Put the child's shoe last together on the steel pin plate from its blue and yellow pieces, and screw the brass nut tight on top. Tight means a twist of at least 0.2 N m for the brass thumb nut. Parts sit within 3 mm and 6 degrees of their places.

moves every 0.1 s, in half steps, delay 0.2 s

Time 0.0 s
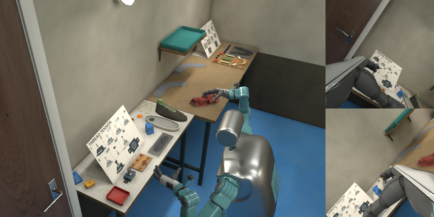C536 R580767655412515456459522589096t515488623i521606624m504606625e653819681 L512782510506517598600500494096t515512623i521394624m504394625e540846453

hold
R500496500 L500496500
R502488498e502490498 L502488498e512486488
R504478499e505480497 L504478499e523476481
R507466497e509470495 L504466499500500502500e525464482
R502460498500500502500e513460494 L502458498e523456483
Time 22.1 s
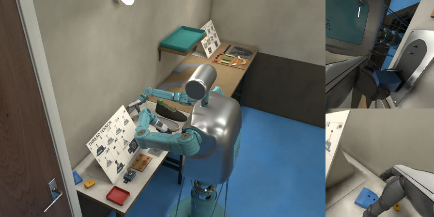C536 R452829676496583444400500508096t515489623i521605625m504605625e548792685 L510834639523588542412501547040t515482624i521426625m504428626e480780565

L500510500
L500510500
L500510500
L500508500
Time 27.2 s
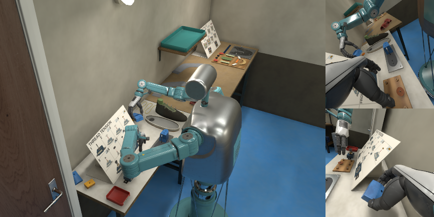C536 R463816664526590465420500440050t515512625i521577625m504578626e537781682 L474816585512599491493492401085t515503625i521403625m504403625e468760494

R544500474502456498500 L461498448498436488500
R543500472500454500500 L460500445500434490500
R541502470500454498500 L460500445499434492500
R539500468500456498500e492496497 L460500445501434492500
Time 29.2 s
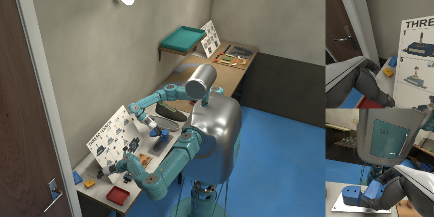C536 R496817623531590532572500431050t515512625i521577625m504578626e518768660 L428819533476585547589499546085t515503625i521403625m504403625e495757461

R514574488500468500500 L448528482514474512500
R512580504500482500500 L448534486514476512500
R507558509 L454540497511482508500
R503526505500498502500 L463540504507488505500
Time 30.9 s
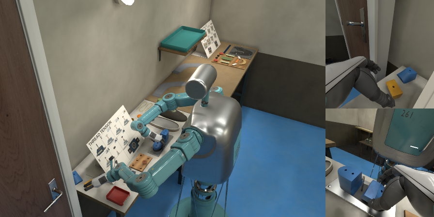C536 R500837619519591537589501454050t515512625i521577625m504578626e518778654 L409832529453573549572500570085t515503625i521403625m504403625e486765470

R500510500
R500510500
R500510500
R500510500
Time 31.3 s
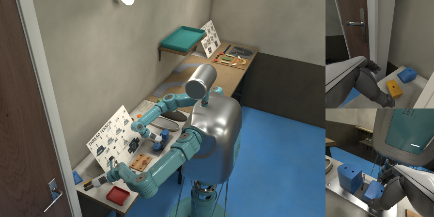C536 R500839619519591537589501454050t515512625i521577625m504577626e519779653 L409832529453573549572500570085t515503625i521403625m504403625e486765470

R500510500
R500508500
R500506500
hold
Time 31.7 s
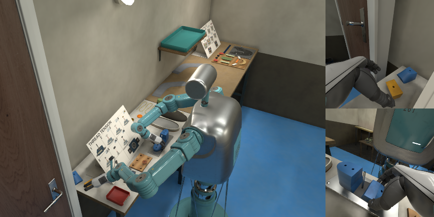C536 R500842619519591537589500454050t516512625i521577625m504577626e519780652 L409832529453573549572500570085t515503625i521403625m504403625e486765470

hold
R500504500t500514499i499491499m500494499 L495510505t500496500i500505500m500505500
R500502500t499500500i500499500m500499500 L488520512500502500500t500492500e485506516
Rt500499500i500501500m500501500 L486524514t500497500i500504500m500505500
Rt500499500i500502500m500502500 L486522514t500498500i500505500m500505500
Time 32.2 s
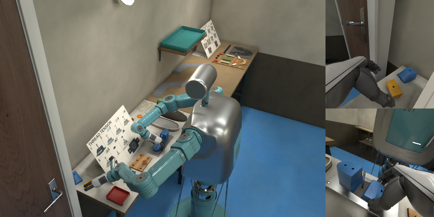C536 R500842619519591537589500454051t516512625i522577625m504577626e519780652 L408833530453573549572500570083t515502625i521404626m504404625e485766471

Rt500499500i500502500m500502500 L486524514t500498500
R500500500t500498500i500503500m500503500 L485522516500502500500
R500488500t500493500i500509500m500509500 L485522516
R498472502t500489500i500514500m500514500 L485522516t500499500i500502500m500502500
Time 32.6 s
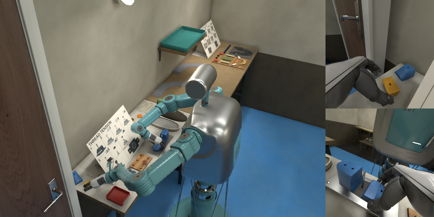C536 R500842619519591537589501454056t516509625i522580626m504580626e519780652 L405838533454573550573500569070t515497625i521411625m504411625e481769476

R496454501t499486500i500517500m500517500 L485522516t500490500i500508500m500504500
R496444501t499491500e491464517 L488522514t500501500i500501500m499500500
R498446502e489454517 L493514509t500501499i500497500m500498500e498520512
R498454502500500500500e490456511 L495508505
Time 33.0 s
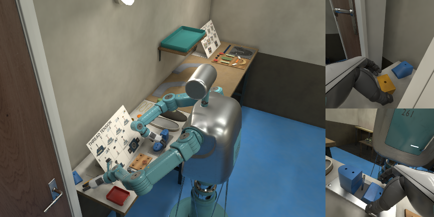C536 R500835619519591537589501454086t515495625i522597626m504596626e518775655 L402843537454573550573499568061t515491625i521416626m504414625e479773480

R500472500e495474505
hold
hold
hold
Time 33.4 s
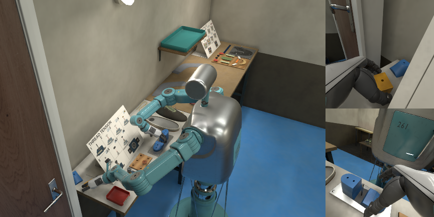C536 R499827619518591537589501454091t515494625i522600626m504600626e516769656 L401845538454573550573500568068t515494624i521412626m504412625e479775481

R501490522498506500500e506484525 Lt500495500i500502500m500503500
R500480542496514501500e511468548 L498502500500500502500t500490500i500508500m500508500
R498478550493524505500e521472562 Lt500487500i500511500m500512500
R499480544493532505500e529484565 Lt500488500i500512500m500512500
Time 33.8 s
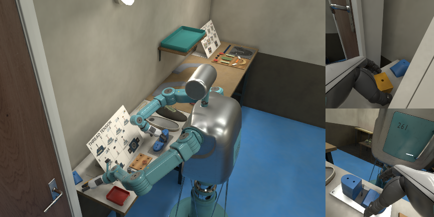C536 R499825623519591536587501451091t515494625i522600626m504600626e518766661 L401845538454573550573500568064t515492624i521413626m504413625e479775481

R500482538491536507500 Lt500494500m500512500
R501486535491536507500 Lt501492499i500504499m500501499
R499488532493534507500 Lt501481497i500509498m500503498
R499488530493536507500 L500496500t502471494i499514497m500505497
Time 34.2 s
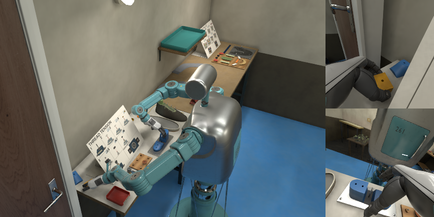C536 R499821631522594525573501432091t515494625i522600626m504600626e524764675 L400845538453573550573500568050t515487625i521422626m504423626e479775481

R501488531493536509500 L503474496500502498500t502474494m500507498
R501488531493536509500 L505446491500504498500t502473494i499518497m500510498
R501488531495536509500 L515422482497514493500
R501488531497536510500 L526406474496524489500
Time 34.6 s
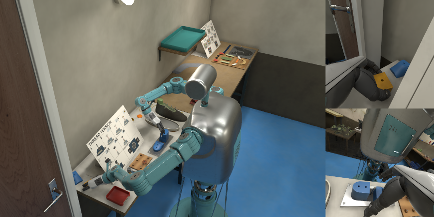C536 R499819637522596516556501417091t515494625i522600626m504600626e531763684 L401843538454573550573500568048t515484624i521421625m504421625e479774480

R501488531497534510500 L538404475496532487500
R503490531497534510500 L547412485496536485500
R503490531496536512500 L551424500496538483500
R501490531496536512500 L557432513496540483500
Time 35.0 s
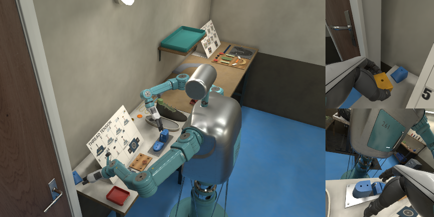C536 R499816644517598506529501404091t515494625i522600626m504600626e544763696 L408823533470578555584495553048t515484624i521421625m504421625e489759466

R501490531498536510500 L564438530496540485500
R502492529498536510500 L568444545498540486500
R502492529500536512500 L572454559500538486500
R501492531500534512500 L574460572502536486500
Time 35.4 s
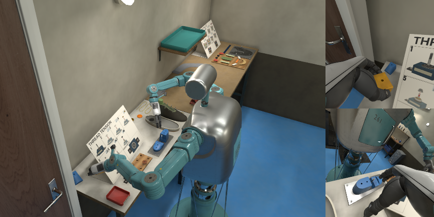C536 R499814650510599501502500400091t515494625i522600626m504600626e557762702 L422809537495582558595486528048t515484624i521421625m504421625e495754461

R503492531500534510500 L572466584502534488500
R503492531502536510500e554484516 L569474589503530490500e466496525
R502492529504536511500 L566480595503526492500
R502492529504536511500 L562486596503524494500
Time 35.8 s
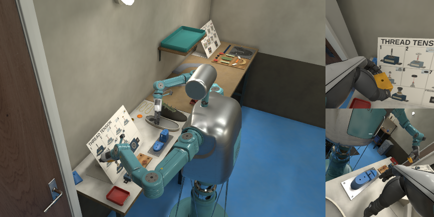C536 R500813656503600499479500402091t515494625i522600626m504600626e566761706 L436801550514581557597478506048t515484624i521421625m504421625e493754463

R502494529503536509500 L560492600505522495500
R502494529505534509500 L557496602505520497500
R502494529507534509500 L555498603504516499500
R504494529507536509500 L551502603506514499500e446510579
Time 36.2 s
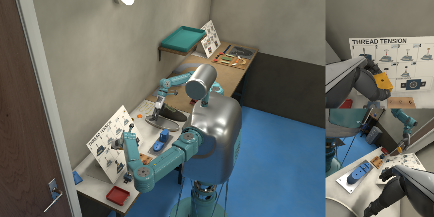C536 R500811662495600503453500412091t515494625i522600626m504600626e577758708 L450798571528578555596474488048t515484624i521421625m504421625e482754471

R504496529507536509500 L549506605506512501500e448508587
R502496529507536509500 L547510606506510503500e451512594
R500496528507536507500 L544516608506510503500
R500496528509534507500 L542518608508508503500
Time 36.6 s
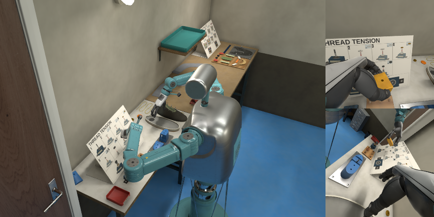C536 R500810669490599510429500430091t515494625i522600626m504600626e587756709 L463798597535576554594475475048t515484624i521421625m504421625e468757494

R500496528509534507500 L540520607507506505500
R502498527509536505500 L536524607507504507500e487530609
R500498528510536503500 L534532606507502507500e498530609
R500498528510536503500 L530538606507502509500e508536606
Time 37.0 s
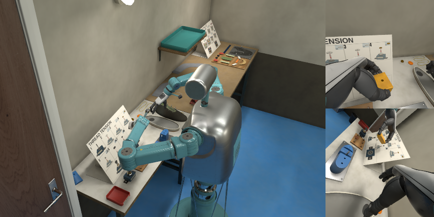C536 R500809676489597519413500451091t515494625i522600626m504600626e591756709 L472803620536575555593479469048t515484624i521421625m504421625e462764517

R500498526512536504500 L527546603507500509500e517544602
R500498528512536504500 L521552600508498511500e526548597
R498500528512536502500 L516562595508496511500e535552590
R498500528510536502500 L512570591508494511500e544554582
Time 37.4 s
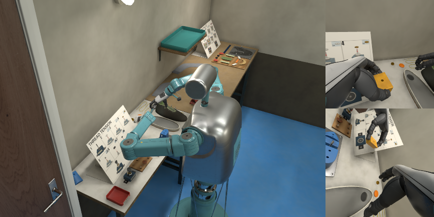C536 R500809682492596528404500472091t515494625i522600626m504600626e590756709 L477810641533575558593485467048t515484624i521421625m504421625e464769534

R500500528510536502500 L506584578508492513500e552558571
R499500530512534500500 L501594563508492513500e556562557
R499500534512534498500 L498596540505494509500e551558538
R498500540510534498500 L497586522503494505500t501473494i500518497e541548522
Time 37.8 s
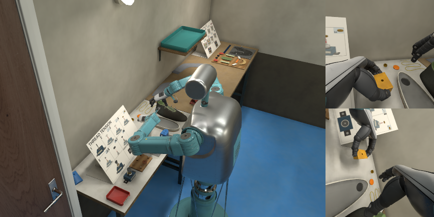C536 R500808688499593537400500499091t515494625i522600626m504600626e586757709 L480825660524574563595495469048t515484624i521421625m504421625e473781553

R497500546508528499500 L495556507
R499502546506520499500 L496528499
R499502532504510499500 L496512497500500502500
R500500514
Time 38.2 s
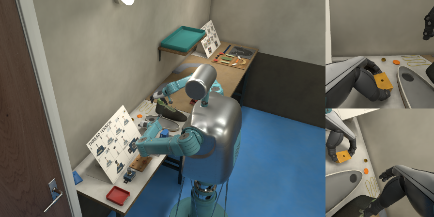C536 R500808697510590542403500523091t515494625i522600626m504600626e581758709 L479841667519573566596499473048t514484624i521421625m504421625e481790559

R499500504
hold
hold
L500502500
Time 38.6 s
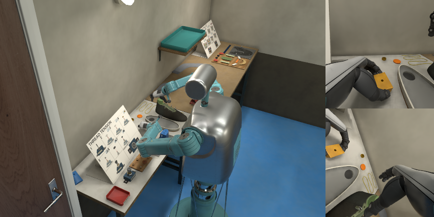C536 R500809702512589543404500527091t515494625i522600626m504600626e581758709 L479843667519573566596500473048t514484624i521421625m504421625e482791559

L500504500
L500508500
L500510500
L500508500
L500506500
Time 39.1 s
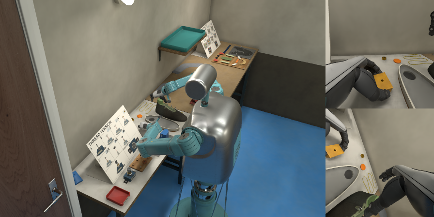C536 R500809701512589543404500527091t515494625i522600626m504600626e581758709 L479844667519573566596500473048t514484624i521421625m504421625e482792559

L500506500
L500508500
L500508500
L500500500
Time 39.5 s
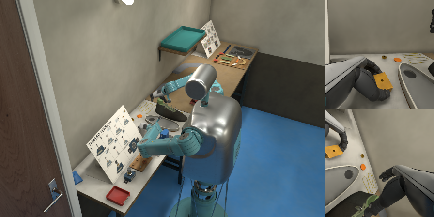C536 R500809701512589543404500527091t515494625i522600626m504600626e581758709 L479845667519573566596500473048t514484624i521421625m504421625e483792559

hold
hold
L500500500
hold
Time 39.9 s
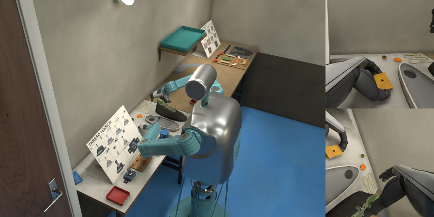C536 R500809701512589543404500527091t515494625i522600626m504600626e581758709 L479845667519573566596500472048t515484624i521421625m504421625e483792559

hold
R497502495t500502500i499497500m500497500 Lt501482497i500512499m500506499
R495502491i499498500m500500499 L500498500t500496500i500503500m500502500
R494502487t500510502i499493501m500497500 Lt500501500i500499500m500499500
R492504485t500501500i500499500m500499500 Lt500501500i500499500m500499500
R491504482t500507501i500495501m500496500 Lt500501500i500498500m500498500
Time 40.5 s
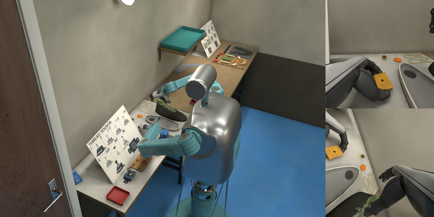C536 R499809700512589543404500527087t515496625i521597626m504598625e580759709 L479845667519573566596500473050t514486624i521421626m504421625e483792559

R491504482t500495498i500502499m500499500 L500496498t500502500i500498500m500497500
R489504482t501500500i500499500m500498500 L498480490t500507500i500493500m500493500
R489506480t500510501i500493500m500496500 L497458479500498500500t501512500i500489500m500489500
R487506476t500498500i500502500m500501500 L499436469496496499500t501511500i500490500m500490500e465470475
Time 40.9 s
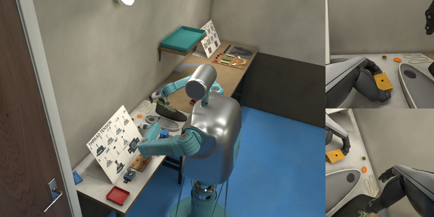C536 R497810697512589543404500527079t515501626i521593626m504596625e577759708 L479845667519573566596500473054t514487624i521418625m504418625e483792559

R488506474t500496499 L506420460494494497500e461458476
R487506476 L509410455490490497500e463454476
R486506476 L510408449489488494500e468454481
R486506476 L507414442485486492500e470452481
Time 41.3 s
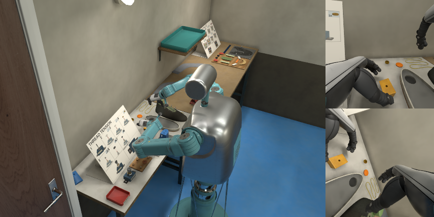C536 R495811692512589543404500527080t515500626i521595626m504595625e572761707 L479832660517574565597499475077t515499625i521407626m504407625e476787553

R486506474 L498420433483482489500e471454479
R486506474 L489428426484480487500e472458471
R487506476 L480438420484480485500e475462462
R487506476 L470448415486480486500e477466452
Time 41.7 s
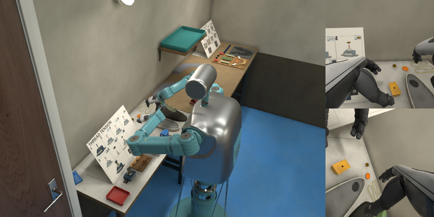C536 R492812686512589543404500527084t515497625i521596626m504596625e566762706 L480814647514579559599492487078t515500624i521407626m504407625e470777549

R486506474 L465458412486480488500e478470444
R486506474 L457470411488480488500e481476436
R486506474 L453474410490482488500e485480427
R488508474 L451482408489482490500e490484422
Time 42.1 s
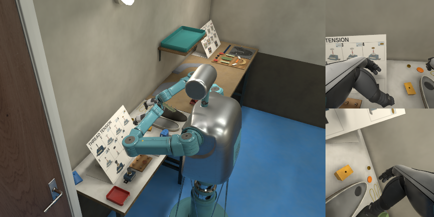C536 R488813680512589543404500527084t515497625i521596626m504596625e559764703 L474801627514584553598481505078t515500624i521407626m504407625e464769535

R487506476 L449486407491482493500e496484420
R486506476 L447492409493482495500e501488415
R486506474 L447496411494484497500e507492416
R486506474 L447498411496484499500e512490411
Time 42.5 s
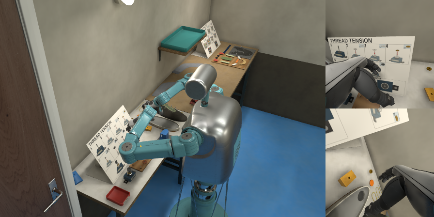C536 R486815675512589543404500527084t515497625i521596626m504596625e553766700 L463798607512586549595475519078t515500624i521407626m504407625e463766517

R486506476 L447500409498484502500
R486506474 L447504409497484504500
R488506474 L449508409499484504500
R487506476 L451508410501482506500
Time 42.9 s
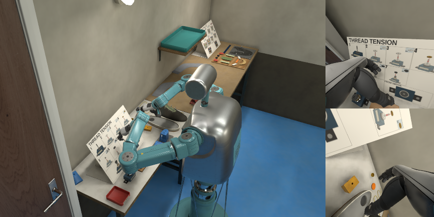C536 R483816669512589543404500527084t515497625i521596626m504596625e548767697 L452797587506587549592476531078t515500624i521407626m504407625e467764498

R486508476 L453512408501482508500
R486512476 L455514408502484510500
R487514478 L455516408504482513500e552482425
R489514478 L453518408506482515500
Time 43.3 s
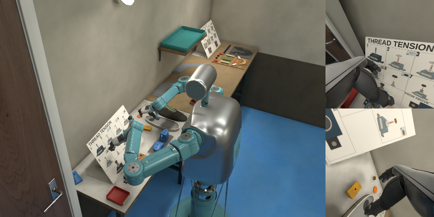C536 R480818664512589543404500527084t515497625i521596626m504596625e544769694 L442799570497587549589479541078t515500624i521407626m504407625e473763485

R491516482e482502485 L453522410507482517500
R492518487 L453528412509480522500
R494518489 L450530416511478524500
R495518493 L451534422512480526500
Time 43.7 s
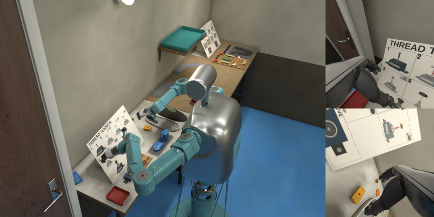C536 R478821660513589543404500527084t515497625i521596626m504596625e540770690 L432803550482584552585487552078t515500624i521407626m504407625e486760469

R496518499 L452536428514480526500
R500518502 L452540440514480526500
R502516502 L454542457514482526500
R501514504 L457540477511486522500
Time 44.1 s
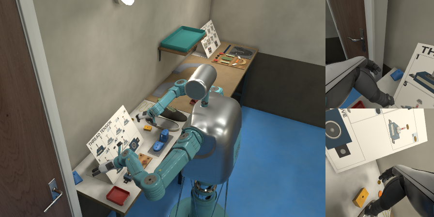C536 R477825659512589543404500527084t515497625i521596626m504596625e539773689 L419811531456571554576498565078t515500624i521407626m504407625e495758461

R501510504 L460532496508490515500
R501508504 L471520504505494509500
R500506502 L487508504
hold
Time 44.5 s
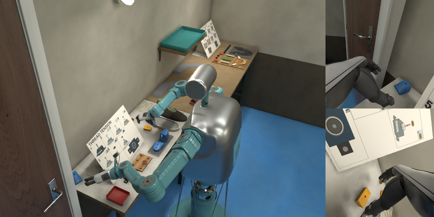C536 R477828659512589543404500527084t515497625i521596626m504596625e540774689 L409818527442560555570503571078t515500624i521407626m504407625e492764464

R500500500 L500500500
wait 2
R503514507t500503500i500497500m500495500
R506530513i500492500
R507538517t500503500i500497500m500495500
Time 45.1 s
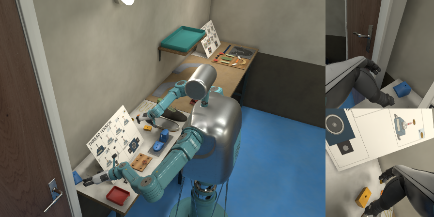C536 R477829660512589543404500527084t515497625i521596626m504596625e540774689 L409819527441560554570503572078t515500624i521407626m504407625e492764465

R507536517t500503500i500498500m500496500
R507536517t500503500i500498500
R506536517t500503500
R506538517t500503500e512508504
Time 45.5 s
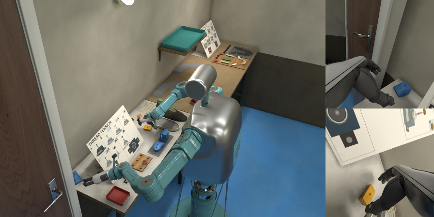C536 R478835663513589543404500527075t515501625i521591626m505591625e543777690 L409819527441560554570503572078t515500624i521407626m504407625e492764465

R506534517i500501500m500498500
R502522510t500510500i500495500m500495500
R501512504t499500500i500501500m500499500
R500504502t500509500i500494500m500497500
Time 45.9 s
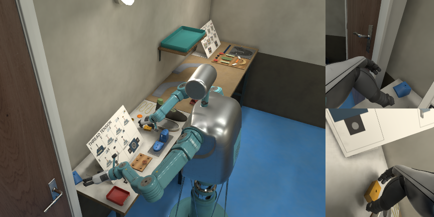C536 R479844667513589544404500527069t515505625i521589626m505588625e545780691 L409818527441560554570503572078t515500624i521407626m504407625e492764465

Rt500496500i500501500m500502500
Ri500501499
hold
Rt500501500i500499500m500497500
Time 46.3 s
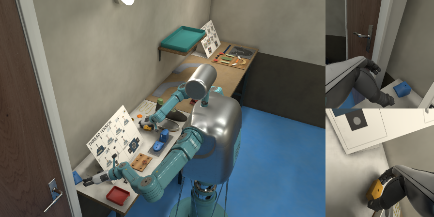C536 R479845667512589543404500527060t515511625i521585626m505586625e546780691 L409819527441560554570503572078t515500624i521407626m504407625e492764465

R502500500t500508499i500493500m500491500
R502502502t500509499i500488500m500488500
Rt500510500i500489500m500488500
Rt500501500i500488500m500495500
